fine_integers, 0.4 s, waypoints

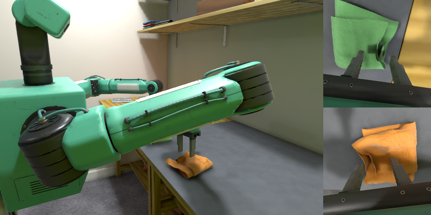R 531 -30 58, 1 -3 -100, 19 -98 3, 54. L 557 292 58, 0 -3 -100, 13 99 -3, 52. Base. Camera 60 -707 443, 46 85 -25, 88 -47 0
53079,-2995,5752,30961,2921,124,5386,55697,29165,5756,-2117,-31314,526,5156,0,0,0

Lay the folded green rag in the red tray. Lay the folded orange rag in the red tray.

53049,-2898,5905,31197,2943,136,5386,55639,29258,5809,-2176,-31339,48,5456,0,-3,1
